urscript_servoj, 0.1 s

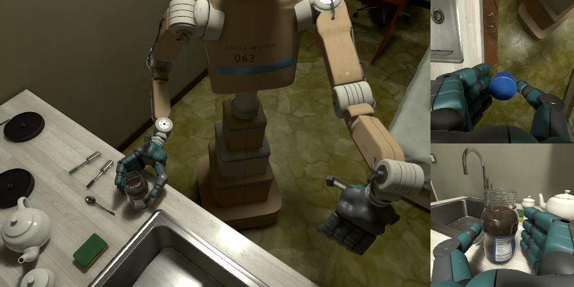R joints -34 21 113 94 23 18, 402 -483 77, 92 -39 -7, -39 -92 2, 94, tips 0 -62 180, 43 58 184, 14 58 184, -14 58 184, -43 58 184. L joints 69 9 44 -157 108 153, 694 113 194, 0 -14 -99, -74 67 -9, 56, tips 0 44 180, 43 -37 183, 14 -37 183, -14 -37 183, -43 -37 183. Torso joints 638. Camera 964 -289 1027, -60 9 -80, 16 99 -1
servoj([-0.5859, 0.3717, 1.9755, 1.6472, 0.3931, 0.3189]) # right
rq_move(102) # right
set_thumb([0.000, -0.062, 0.180]) # right
set_index([0.043, 0.058, 0.184]) # right
set_middle([0.014, 0.058, 0.184]) # right
set_ring([-0.014, 0.058, 0.184]) # right
set_little([-0.043, 0.058, 0.184]) # right
servoj([1.2072, 0.1531, 0.7666, -2.7385, 1.8856, 2.6788]) # left
rq_move(164) # left
set_thumb([0.000, 0.044, 0.180]) # left
set_index([0.043, -0.037, 0.183]) # left
set_middle([0.014, -0.037, 0.183]) # left
set_ring([-0.014, -0.037, 0.183]) # left
set_little([-0.043, -0.037, 0.183]) # left
set_torso([0.638])

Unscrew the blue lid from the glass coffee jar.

servoj([-0.6086, 0.3595, 1.9907, 1.6187, 0.3890, 0.3370]) # right
set_thumb([0.000, -0.062, 0.181]) # right
servoj([1.2064, 0.1533, 0.7684, -2.7384, 1.8866, 2.6790]) # left
rq_move(188) # left
set_thumb([0.000, 0.019, 0.173]) # left
set_index([0.043, -0.026, 0.181]) # left
set_middle([0.014, -0.026, 0.181]) # left
set_ring([-0.014, -0.026, 0.181]) # left
set_little([-0.043, -0.027, 0.181]) # left
